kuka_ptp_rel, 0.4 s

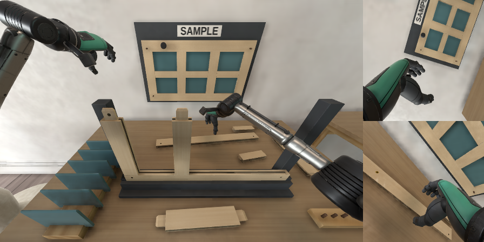R joints 74 32 -57 78 45 -68 24, 687 -160 888, 6 -7 -100, 98 22 4, 74, tips 15 2 124, 21 91 126, 4 91 125, -13 91 122, -28 93 108. L joints 79 45 -29 96 42 -71 -12, 673 296 1194, 62 31 -72, -75 51 -42, 66, tips 15 -6 124, 21 -88 126, 4 -87 126, -12 -88 122, -28 -89 109. Torso joints 205. Base. Head 0 24. Camera 170 0 1272, 83 0 -56, 0 -100 0

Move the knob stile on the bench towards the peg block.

R: PTP_REL {A1 -0.03, A2 -9.24, A3 -1.60, A4 -21.15, A5 1.39, A6 9.51, A7 -2.15}
R: GRIP(74.1)
L: PTP_REL {A1 -0.20, A2 0.02, A3 -0.04, A4 0.01, A5 -0.05, A6 0.14, A7 0.04}
SET_torso({t1 0.9})
